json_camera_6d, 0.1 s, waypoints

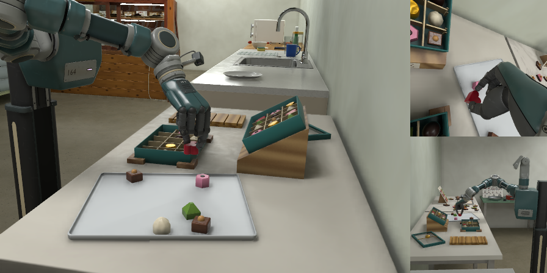R -25 10 901, -2 96 28, 68 22 -70, 14, tips 15 25 125, 15 64 126, 6 44 68, -10 41 61, -22 40 55. Base. Camera 352, 3 -96 -29
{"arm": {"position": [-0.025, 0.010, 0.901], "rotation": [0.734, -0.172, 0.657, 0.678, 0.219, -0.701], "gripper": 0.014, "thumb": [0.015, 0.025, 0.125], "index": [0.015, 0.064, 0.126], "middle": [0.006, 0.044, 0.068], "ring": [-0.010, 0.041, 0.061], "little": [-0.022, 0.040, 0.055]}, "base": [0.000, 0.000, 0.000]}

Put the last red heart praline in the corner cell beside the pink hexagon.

{"arm": {"position": [-0.038, -0.006, 0.944], "rotation": [0.552, -0.217, 0.805, 0.834, 0.176, -0.524], "gripper": 0.000, "thumb": [0.015, 0.030, 0.124], "index": [0.015, 0.059, 0.124], "middle": [0.006, 0.044, 0.069], "ring": [-0.010, 0.040, 0.062], "little": [-0.021, 0.040, 0.056]}, "base": [0.000, 0.000, 0.000]}
